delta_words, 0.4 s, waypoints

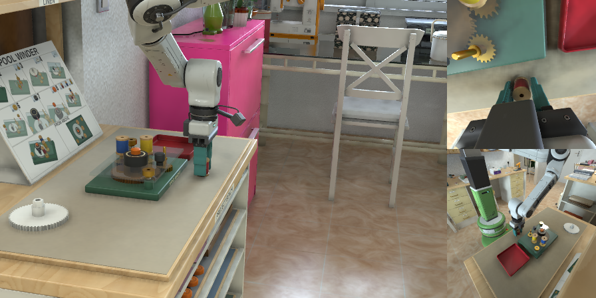R -32 523 1425, 0 100 -1, 21 1 98, 39. Base. Camera 554, 1 32 95, 100 -3 0

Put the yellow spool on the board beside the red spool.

R left 12 up 75 away 1 B500500500
